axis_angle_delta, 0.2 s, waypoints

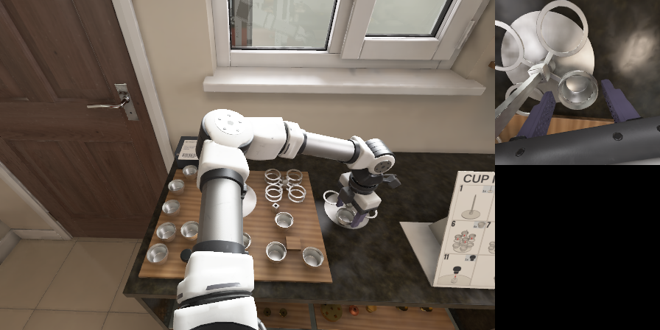R 575 -417 53, 1 0 -100, -100 -3 -1, 65. Base. Head -15 43. Camera 250 -22 635, 71 -19 -68, -26 -97 0

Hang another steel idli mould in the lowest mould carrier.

position: 0.0 0.1 0.8; rotation: -0.85 -0.42 0.32 0.1
base: 0.0 0.0 0.0
